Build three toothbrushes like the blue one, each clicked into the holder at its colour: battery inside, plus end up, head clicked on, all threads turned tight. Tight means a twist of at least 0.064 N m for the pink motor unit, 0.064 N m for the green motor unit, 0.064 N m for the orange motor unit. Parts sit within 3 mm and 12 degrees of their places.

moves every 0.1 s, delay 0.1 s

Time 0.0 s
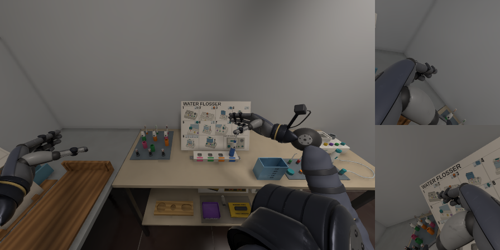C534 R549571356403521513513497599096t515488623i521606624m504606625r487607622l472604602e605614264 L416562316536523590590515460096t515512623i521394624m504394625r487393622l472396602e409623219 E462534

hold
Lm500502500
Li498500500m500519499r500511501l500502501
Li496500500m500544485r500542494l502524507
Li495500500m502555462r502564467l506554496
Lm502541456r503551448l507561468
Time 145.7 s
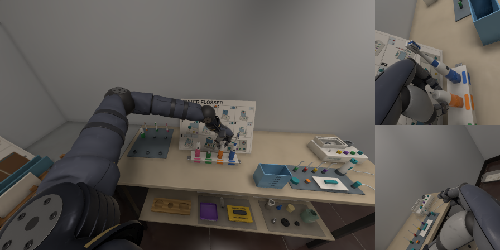C536 R640570217486521597599497515096t515488623i521606624m504606625r487607622l472604602e567612138 L546615361498600501403498474009t516471624i515439626m506455563r490458556l478459551e447547344 E536536

L500500500500534500500t500482495r500498499e503532503
Re501502502 L499500500500536500500e509537502
L499500500500542500500e521534502
L499501499500548500500
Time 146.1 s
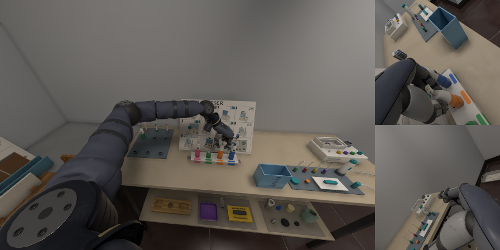C536 R640570217486521597599497515096t515488623i521606624m504606625r487607622l472604602e567613138 L546615361499600501404498527009t515471624i515439626m506455563r490457555l478459551e448559345 E536536

L500501499500551500500
L500500500500548500500
L499500500500530500500
L499500500501511500500
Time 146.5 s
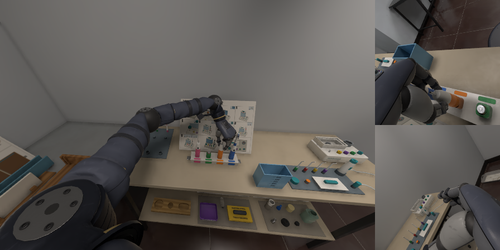C536 R640570217486521597599497515096t515488623i521606624m504606625r487607622l472604602e567613138 L546615360501600501446500584009t515471624i515439626m506455563r490457555l478459551e467566345 E536536

hold
L499500500
L500500500500500501500t502483495i503518494
Lt501492498i502509498
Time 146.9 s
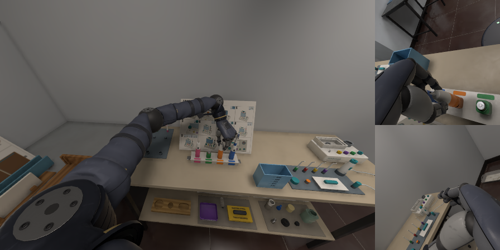C536 R640570217486521597599497515096t515488623i521606624m504606625r487607622l472604602e567613138 L546615360501600502448499585009t515471624i515439626m506455563r490457555l478459551e468566345 E536536

Lt500501500i500499500
Lt500502500i500498500
Lt500503500i499497500
Lt500503500i499497500
Lt500507500i500491500m500500502r500502502l500501501
Lt500504500i500493499m500503504r500501504l500501503
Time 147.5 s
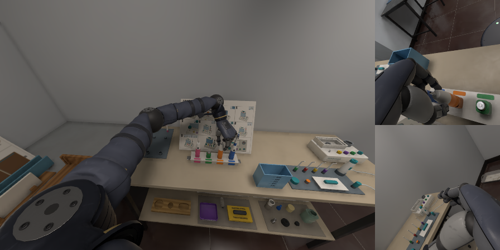C536 R640570217486521597599497515096t515488623i521606624m504606625r487607622l472604602e567613138 L546615360500600502448499585014t515474625i515435626m506455563r490457555l478459551e468566345 E536536

Lm500501507r500502507l501503504
Lm500500506l501501505
Lm500499506r500501503
L500500500500490500500m500500504r500500502l500500502e488496501
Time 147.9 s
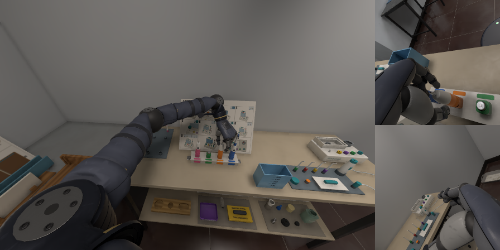C536 R640570217486521597599497515096t515488623i521606624m504606625r487607622l472604602e567613138 L546615360500600502448499585021t515478625i515428625m506457570r490459562l479461556e468566345 E536536

L500500500500476500500m500500502r500500502l500500502
L499500501501463500500i500501500m500500502r500500502
L499500501501453500500r500500502l501500502
L500499500500452499500e461489498
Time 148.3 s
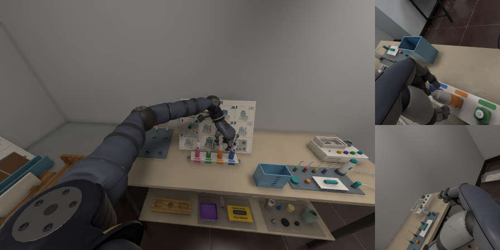C536 R640570217486521597599497515096t515488623i521606624m504606625r487607622l472604602e567613138 L546615361499600502423497564021t515478625i515428625m506457573r490459564l478461558e459564345 E536536

L501498500500456499500r500501501
L501499500500460499500
L501500500500462499500
L500500500500462500500
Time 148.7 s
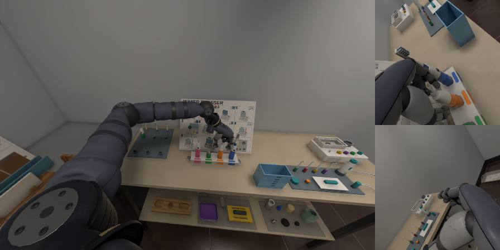C536 R640570217486521597599497515096t515488623i521606624m504606625r487607622l472604602e567613138 L546615361498600502400498501021t515478625i515428625m506457574r490460566l479461559e446559344 E536536

L500500500500461500500
L500500501500460500500
L500500501500458500500
L500500501500454500500
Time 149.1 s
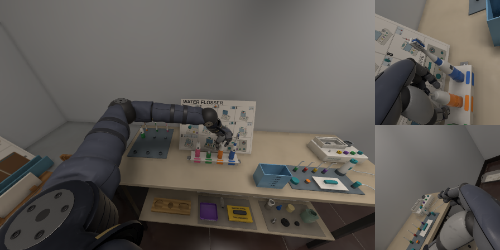C536 R640570217486521597599497515096t515488623i521606624m504606625r487607622l472604602e567613138 L546615361497600500416498446021t515478625i515428625m506457574r490460566l479461559e446556344 E536536

L500500501500450500500
L500499501501448500500
L500500501501447500500e546502500
L500500500500446501500
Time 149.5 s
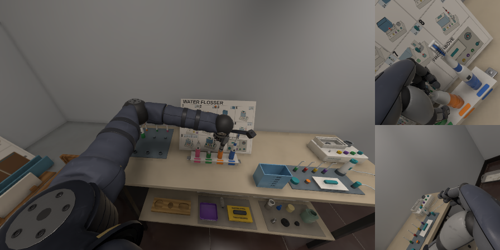C536 R640570217486521597599497515096t515488623i521606624m504606625r487607622l472604602e567613138 L546615361499600499474499403021t515478625i515428625m506457574r490460566l479461559e459558346 E536536

L500500499499447501500e548504494
L500501499500461501500e534498495
L499500499500482501500
hold
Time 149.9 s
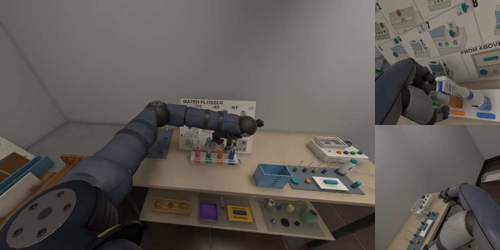C536 R640570217486521597599497515096t515488623i521606624m504606625r487607622l472604602e567613138 L546615361500600499544499410021t515478625i515428625m506457574r490460566l479461559e477558344 E536536

hold
hold
hold
Lt500495500i500504500
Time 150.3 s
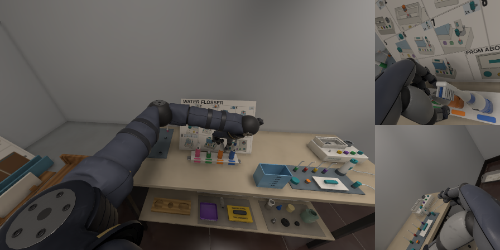C536 R640570217486521597599497515096t515488623i521606624m504606625r487607622l472604602e567613138 L545615361500600498548499412021t515478625i515428625m506457574r490460566l479461559e478558344 E536536

L500500500
Lt500495500i500504500
Lt500495500i500504500
Lt500495500i500504500
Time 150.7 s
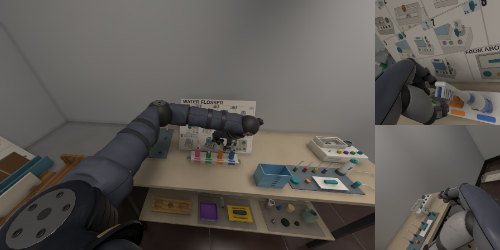C536 R640570217486521597599497515096t515488623i521606624m504606625r487607622l472604602e567613138 L545615361500600498548499412015t515474625i515432625m506457574r490460566l479461559e478558344 E536536

Lt500501500i500504500
Lt500501500i500505500
Li500505500
Lt500497499i500502499
Lt501490498i501507498m500500498r500500499l500500499
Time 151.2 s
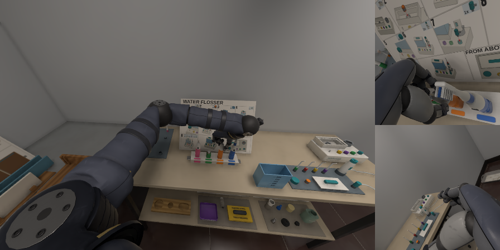C536 R640570217486521597599497515096t515488623i521606624m504606625r487607622l472604602e567613138 L545615361500600498548499412011t515473625i515437626m506457575r490460566l479461559e478558343 E536536

Lt501484495i502513495m500500497r500500497l500500497
Lt501482495i502516495l501500497
L500500500500503500500m500500497r500500497
L500500500500515500500m500500497r500500497l501499497
L500500501500528500500i503516494m500500497
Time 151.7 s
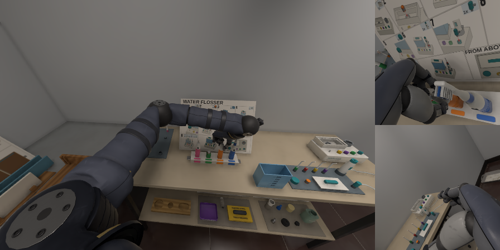C536 R640570217486521597599497515096t515488623i521606624m504606625r487607622l472604602e567613138 L545615361500600498546499411008t515471624i515438625m506456572r490460563l479461556e477558344 E536536

L500500501500539500500m500500497r500500497
L500500500500545500500m500500497r500499497l500500498e461494504
L500500500500547500500
L501500500499547500500t502482495i502515495m500500497r500499498l500499498
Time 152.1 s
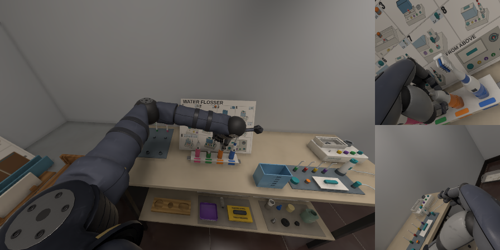C536 R640570217486521597599497515096t515488623i521606624m504606625r487607622l472604602e567613138 L546615361498600499493499400009t515471624i516439625m506456568r490460559l479460554e465556345 E536536

L501500500499547500500e463498498
Re500500500 L500500499499547499500m500500497r500499498l500499499
L500500499499544499500
L500501500500541499500
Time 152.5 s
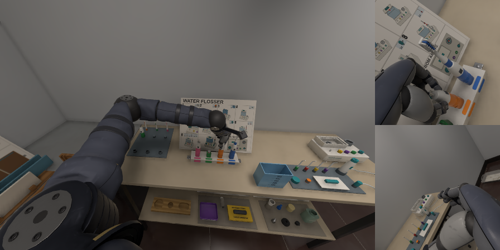C536 R640569217486521597599497515096t515488623i521606624m504606625r487607622l472604602e568612138 L546614361497600500429498430008t515470624i515438625m507456565r490459557l479459552e449554345 E536536

Re500501501 L500500500500539499500t501483495i503516494m500499499r499499499l500499499e492501499
L500500500500537500500
L501500500500533500500
L501500500500520499500
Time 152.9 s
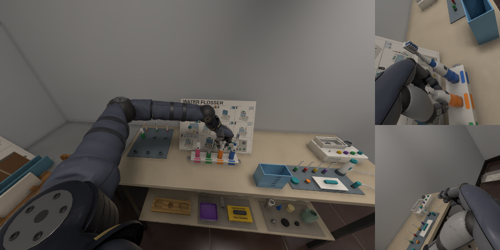C536 R640570217486521597599497515096t515488623i521606624m504606625r487607622l472604602e567613139 L546615361498600501402498482009t516470624i516438625m507455563r490458556l478458551e445556344 E536536

L500500500
L499500500500501500500
L500500500
hold
